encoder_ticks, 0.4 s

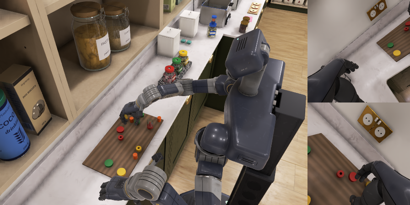R joints 6 63 -63 90 28 -93 53, 522 41 110, -1 -1 -100, 98 18 -1, 40, tips 15 19 124, 24 74 126, 7 75 125, -9 40 66, -21 39 59. L joints 103 71 -39 110 88 -107 -2, 299 458 259, 0 0 -100, -100 0 0, 96, tips 15 12 123, 21 -106 124, 4 -106 125, -13 -107 122, -28 -104 102. Torso joints 626. Base. Camera 37 760 1047, 32 -66 -68, -90 -44 0
2116,2760,1330,3069,2369,987,2647,40,15,19,124,24,74,126,7,75,125,-9,40,66,-21,39,59,3219,2859,1607,3303,3049,834,2020,96,15,12,123,21,-106,124,4,-106,125,-13,-107,122,-28,-104,102,626,0,0,2048

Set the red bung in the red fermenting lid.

2044,2770,1330,2904,2403,1152,2531,40,15,19,124,24,75,126,7,75,125,-10,40,65,-20,39,60,3219,2860,1609,3304,3051,834,2022,96,15,12,123,21,-106,124,4,-106,125,-13,-107,122,-28,-104,102,625,0,0,2048
